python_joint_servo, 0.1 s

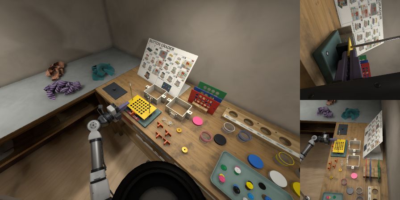R joints -114 30 80 103 68 61 -19, 693 234 45, 83 -55 0, 0 0 100, 3. Torso joints 601. Base. Head 10 47. Camera 248 13 593, 67 11 -73, 17 -99 0
arm.servo_j([-1.986, 0.525, 1.390, 1.796, 1.194, 1.063, -0.328])
arm.gripper.move(0.003)
torso.move(0.601)
base.move(0.000, 0.000, 0.000)
head.move(0.169, 0.822)

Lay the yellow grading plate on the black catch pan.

arm.servo_j([-1.986, 0.524, 1.390, 1.794, 1.194, 1.064, -0.326])
arm.gripper.move(0.015)
head.move(0.172, 0.821)
